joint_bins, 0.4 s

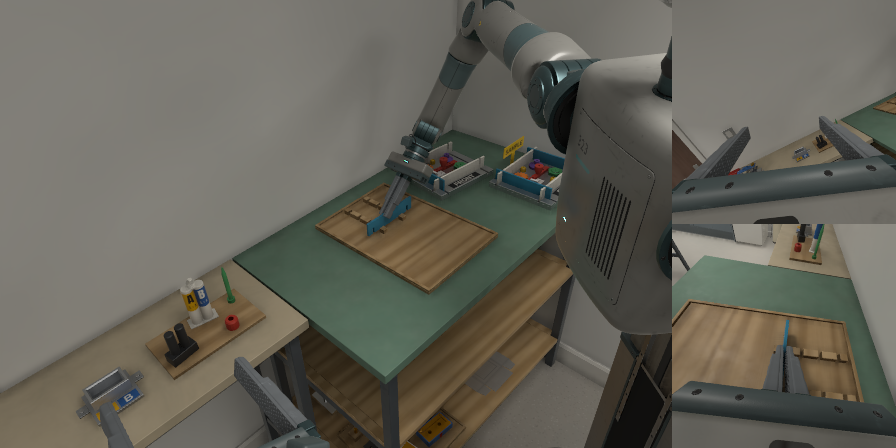R joints 4 95 -72 86 -155 -39 33, 341 -636 57, 54 45 -71, 64 -77 0, 5. L joints 29 36 2 114 -90 62 -44, 651 224 469, 57 -82 -7, -79 -53 -30, 128. Torso joints 882. Base. Camera 473 556 901, 1 -81 -59, -99 6 -9

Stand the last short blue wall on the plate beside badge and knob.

135 148 96 141 184 119 102 0 128 128 128 128 128 128 128 255 128 128 128 128
